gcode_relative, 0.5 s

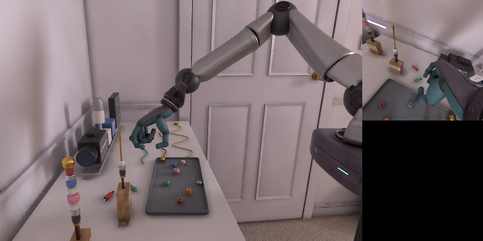R 599 -83 118, -3 34 -94, 100 8 0, 17, tips 17 25 106, 17 69 108, 7 44 74, -10 40 66, -21 39 59. Base. Camera 507 572 401, 1 -96 -28, -100 -1 0

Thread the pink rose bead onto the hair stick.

G91 G1 X-64.3 Y-65.0 Z-47.2 A-4.1 B-0.2 C-7.7 S16.7
